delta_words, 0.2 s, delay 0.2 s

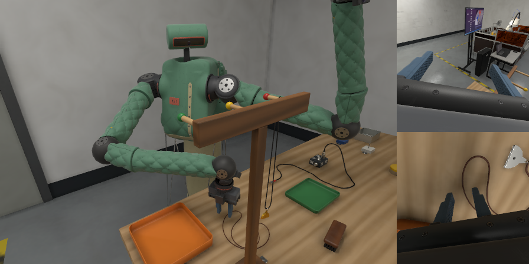R 78 620 671, 2 100 4, 86 0 -51, 36. L 439 -118 622, -21 7 -98, -95 22 22, 110. Camera 652, -2 38 92, 100 4 0

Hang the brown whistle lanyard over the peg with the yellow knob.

R right 2 down 6 close 3 L right 0 tipaway 0
